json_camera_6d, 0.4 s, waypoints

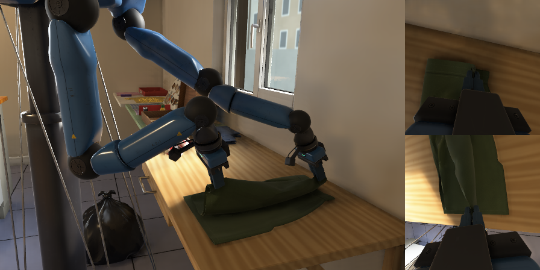R 40 125 858, 20 79 58, 41 47 -78, 8. L 397 137 1082, 45 80 41, 36 26 -90, 4. Base. Camera 1264, 2 -97 -25
{"right": {"position": [0.040, 0.125, 0.858], "rotation": [0.891, -0.392, 0.229, 0.408, 0.473, -0.780], "gripper": 0.008}, "left": {"position": [0.397, 0.137, 1.082], "rotation": [0.820, -0.547, 0.168, 0.357, 0.260, -0.897], "gripper": 0.004}, "base": [0.000, 0.000, 0.000]}

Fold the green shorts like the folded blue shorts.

{"right": {"position": [0.045, 0.169, 0.847], "rotation": [0.901, -0.363, 0.237, 0.421, 0.606, -0.674], "gripper": 0.005}, "left": {"position": [0.399, 0.154, 1.080], "rotation": [0.789, -0.599, 0.140, 0.341, 0.237, -0.910], "gripper": 0.000}, "base": [0.000, 0.000, 0.000]}
